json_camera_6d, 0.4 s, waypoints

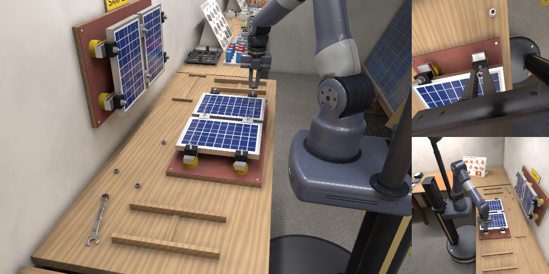R 185 -202 1271, -1 86 52, 99 7 -10, 12. Base. Camera 604, 1 -86 -52
{"arm": {"position": [0.185, -0.202, 1.271], "rotation": [0.122, -0.512, 0.850, 0.993, 0.070, -0.100], "gripper": 0.012}, "base": [0.000, 0.000, 0.000]}

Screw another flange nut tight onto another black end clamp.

{"arm": {"position": [0.184, -0.184, 1.281], "rotation": [0.122, -0.513, 0.849, 0.992, 0.071, -0.100], "gripper": 0.000}, "base": [0.000, 0.000, 0.000]}
